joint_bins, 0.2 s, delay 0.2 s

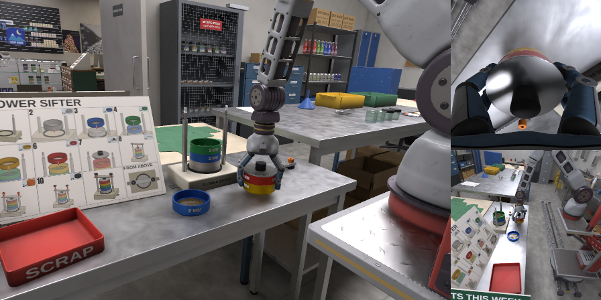R joints 3 43 120 0 16 -53, 706 -27 41, -1 0 -100, 66 75 0, 87, tips 19 -53 148, 18 50 147, -18 50 147, -18 -53 146. Torso joints 482. Base. Camera 115 541 382, 77 -57 -29, -58 -81 6

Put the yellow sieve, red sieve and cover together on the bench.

128 128 128 128 128 128 147 128 128 128 128 128 128 128 128 128 128 128 128 128 128 128 128
